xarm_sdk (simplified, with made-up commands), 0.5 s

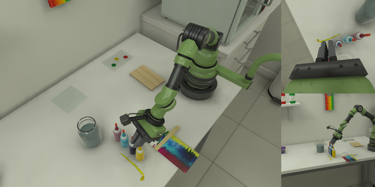R 466 35 139, 54 -13 -83, -25 -97 0, 6. Camera 704 260 775, -48 -43 -76, -67 75 0
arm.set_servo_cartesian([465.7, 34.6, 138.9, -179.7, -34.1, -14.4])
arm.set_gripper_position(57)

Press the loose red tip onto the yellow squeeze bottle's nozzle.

arm.set_servo_cartesian([465.7, 34.2, 131.0, -179.7, -34.1, -14.4])
arm.set_gripper_position(46)
